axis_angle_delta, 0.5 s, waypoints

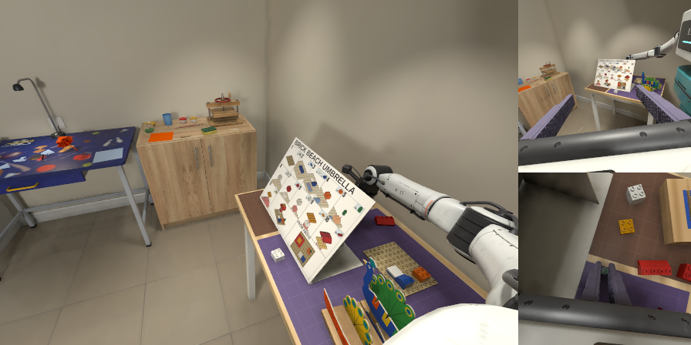R 475 -679 22, 38 -6 -92, -16 -99 0, 14. L 377 272 377, 28 -95 -16, -96 -29 4, 128. Base. Head -37 32. Camera 142 -54 620, 68 -51 -53, -60 -80 0

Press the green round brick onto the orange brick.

right position: -2.8 -0.1 2.4; rotation: -0.01 0.00 -1.00 6.5; gripper: 0.0
